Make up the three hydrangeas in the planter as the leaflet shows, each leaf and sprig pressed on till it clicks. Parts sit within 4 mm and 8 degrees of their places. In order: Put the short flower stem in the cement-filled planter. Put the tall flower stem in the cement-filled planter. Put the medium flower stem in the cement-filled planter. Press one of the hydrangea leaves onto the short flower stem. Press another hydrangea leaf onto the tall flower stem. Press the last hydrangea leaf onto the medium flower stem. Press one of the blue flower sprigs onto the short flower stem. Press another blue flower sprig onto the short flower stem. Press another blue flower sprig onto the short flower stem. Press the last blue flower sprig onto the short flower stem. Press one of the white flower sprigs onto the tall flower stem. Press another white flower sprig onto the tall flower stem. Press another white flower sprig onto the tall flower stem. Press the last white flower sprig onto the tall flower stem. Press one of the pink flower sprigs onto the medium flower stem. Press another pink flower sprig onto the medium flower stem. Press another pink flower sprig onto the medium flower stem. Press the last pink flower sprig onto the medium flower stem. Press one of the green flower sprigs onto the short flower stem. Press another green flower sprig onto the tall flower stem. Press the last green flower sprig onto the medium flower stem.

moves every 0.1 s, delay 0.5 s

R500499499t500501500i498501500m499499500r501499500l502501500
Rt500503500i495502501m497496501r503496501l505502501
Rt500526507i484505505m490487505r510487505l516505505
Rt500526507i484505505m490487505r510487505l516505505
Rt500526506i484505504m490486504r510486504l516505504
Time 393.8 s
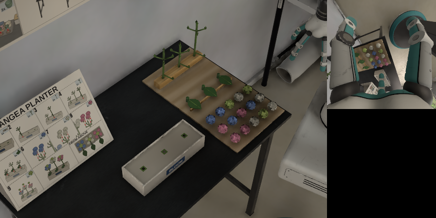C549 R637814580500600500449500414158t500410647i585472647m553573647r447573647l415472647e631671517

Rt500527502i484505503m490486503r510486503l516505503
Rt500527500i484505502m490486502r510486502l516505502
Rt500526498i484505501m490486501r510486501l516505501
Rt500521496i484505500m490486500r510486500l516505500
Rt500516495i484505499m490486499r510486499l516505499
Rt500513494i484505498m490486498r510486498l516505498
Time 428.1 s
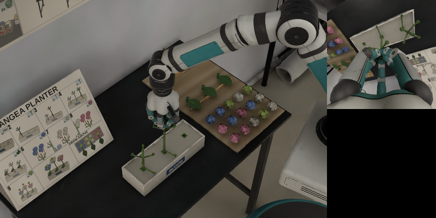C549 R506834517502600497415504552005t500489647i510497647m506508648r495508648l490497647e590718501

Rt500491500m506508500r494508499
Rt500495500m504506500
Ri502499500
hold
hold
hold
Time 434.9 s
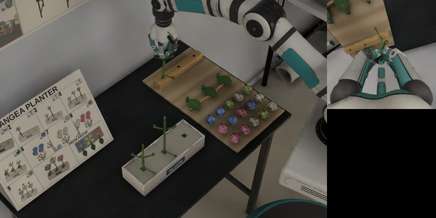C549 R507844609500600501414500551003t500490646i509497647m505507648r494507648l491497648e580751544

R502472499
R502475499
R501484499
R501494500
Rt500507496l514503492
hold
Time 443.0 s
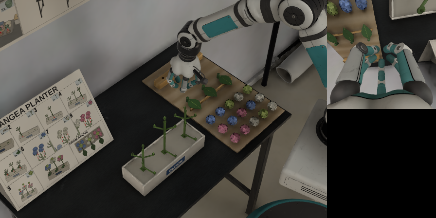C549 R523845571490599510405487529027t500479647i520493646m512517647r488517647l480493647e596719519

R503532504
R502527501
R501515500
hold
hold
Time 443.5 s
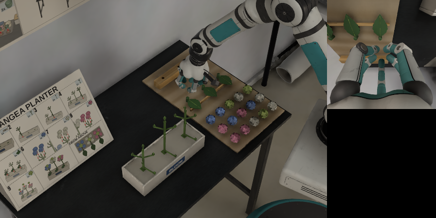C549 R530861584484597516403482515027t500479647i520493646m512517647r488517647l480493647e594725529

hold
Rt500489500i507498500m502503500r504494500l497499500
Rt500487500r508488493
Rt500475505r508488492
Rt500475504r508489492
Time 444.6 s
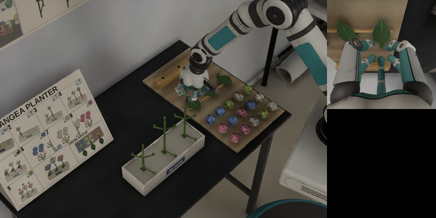C549 R530871585484597516403482516035t500456651i527491646m514520647r496506640l477492647e590731533

Rt500477489r504494490
Rt500482491r503496492
Rt500503503i494502501r501498494
Rt500501503i493503500r501499495
Rt500491494i490504497r500499495
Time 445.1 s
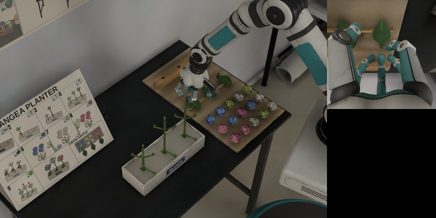C549 R530871585484597516403482516063t500417646i527491646m514520647r506491626l477492647e590731533

Rt500484490i488504495
Rt500485489i488504495r500500498
Rt500491493i489503495
Rt500492493i490503495
Ri490503495
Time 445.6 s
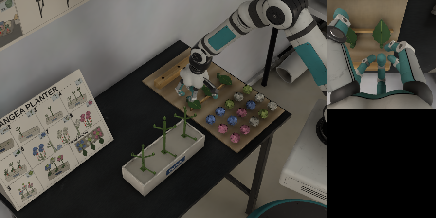C549 R530871585484597516403482516080t500399640i524492647m514520647r511485614l477492647e590731533

Ri491503495
Ri491503495
Ri491503495
Ri492503495
hold
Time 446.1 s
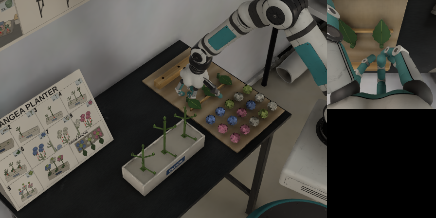C549 R530871585484597516403482516094t500378626i507498640m514520647r511485611l477492647e590731533

R501501500t500498498
R501510499
R501519499t500499499
R501522499
R502520500500501500500t500501501
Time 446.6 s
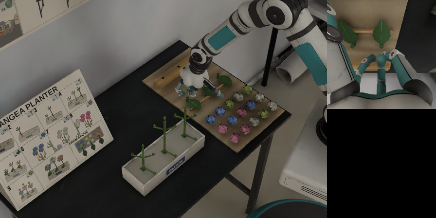C549 R530871585484597516403482516096t500376624i496502634m514520647r511485611l477492647e590731533

R502512500
R501503500500500500500
hold
Rt500499499
Rm498498500l503501500
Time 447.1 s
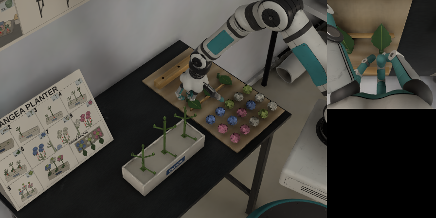C549 R530878585484597516403482516097t500375622i494502633m514520647r511485610l477492647e587735536

hold
Rt500500501m498498500
Rm498497500l503501500
Rt500501501l503501500
Rt500502501m499497500
Rt500503502m498497500l503501500
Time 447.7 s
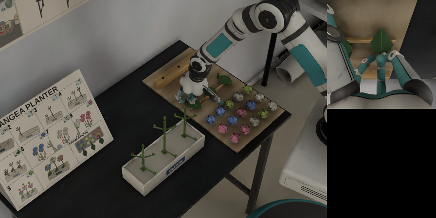C549 R530881585484597516403482516096t500375622i494502633m513519647r511485610l479493647e586737537

Rt500503502l503501500
Rt500504503m498498500
Rt500504503m498498500l503501500
Rt500503502m498498500l503501500
Rm498498500
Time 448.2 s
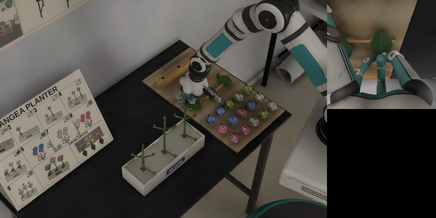C549 R530881585484597516403482516092t500377624i494502633m512516647r511485610l482494647e586737537

Rm498497500l503501500
hold
hold
Rm498497499l503502498
Rm498496498l505503497
Rm497495498
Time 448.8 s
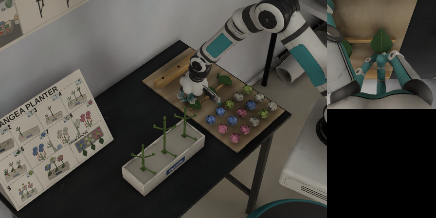C549 R530881585484597516403482516085t500382627i494503633m509512647r511485610l486495647e586737537

R501498500l505504497
R501489500m496496497
R501477500
R501463500
R501454499
R501448499
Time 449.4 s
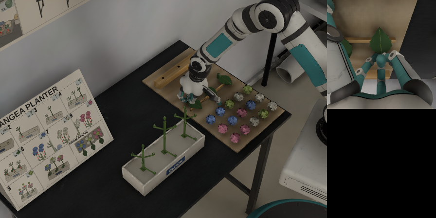C549 R530881585484597516403482516084t500382627i494503633m508510647r511485610l487495647e586737537

R501448498
R503449493
R506451486
R510459475
R514469464
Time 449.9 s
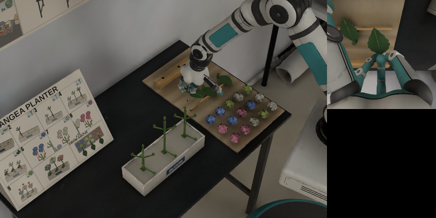C549 R530861584484597516403482516083t500382627i494503633m508509647r511485610l487496647e594725530

R516482457500500500500
R518492453
R517499451500500500500
R516502450
R511504450500500501500
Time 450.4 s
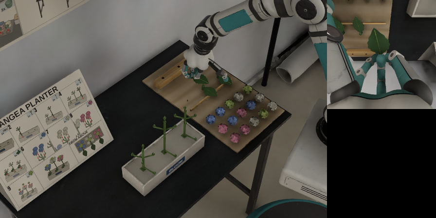C549 R533840576484597516403482516083t500382627i494503633m508509647r511485610l487496647e604715519

R506504449
R499504449
R493505450500500500500
R485506452
R479507454500499501500
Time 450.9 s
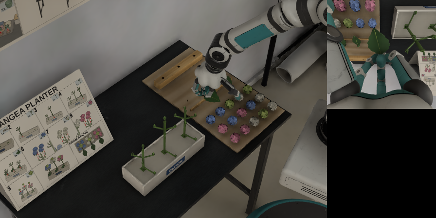C549 R541837550484597517403481516083t500382627i494503633m508509647r511485610l487496647e615707505

R474507457
R471507459
R468506461
R468507462500500501500
R470507464
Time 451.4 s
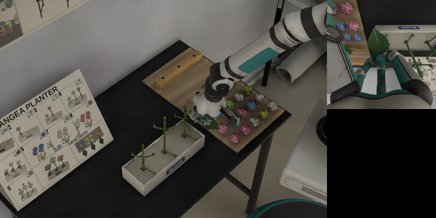C549 R536840524483597519403480516083t500382627i494503633m508509647r511485610l487496647e616705497

R474509469
R482515480
R488522492
R487520502
R484512507
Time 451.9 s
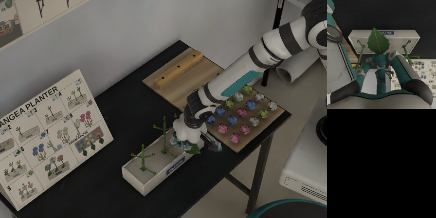C549 R517845500482596520403479515083t500382627i494503633m508509647r511485610l487496647e600711490

R489504505
R497500502
hold
hold
R497502494500503501500
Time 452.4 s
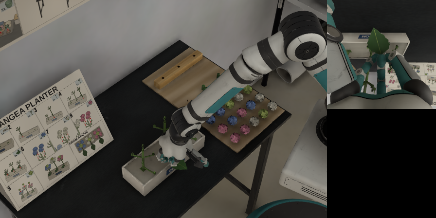C549 R508854496482597519403479516083t500382627i494503633m508509647r511485610l487496647e588718489

R494505487500506501500
R491506484500507501500
R489505486500508501500
R487504489500507500500
R486503492500506500500
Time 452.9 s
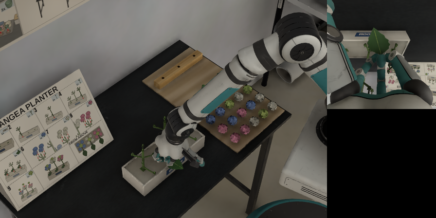C549 R507854497482596519404479516083t500382627i494503633m508509647r511485610l487496647e588719489

R490504495500505501500
R496505498
R500505500
R501505500
R501503500
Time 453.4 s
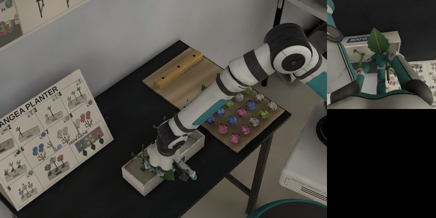C549 R500858490484596522407478528083t500382627i494503633m508509647r511485610l487496647e582724485

hold
hold
R501500500
R500502499
R500504499
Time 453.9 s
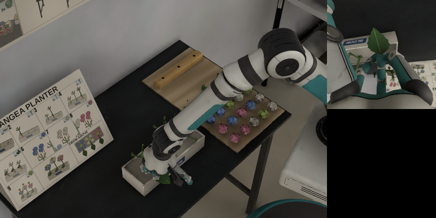C549 R498861489484596522408477531083t500382627i494503633m508509647r511485610l487496647e579727484

R501506500
R501508501m499501500l504503497
R501510501m500502501l504502498
R501510501
Rm499501501
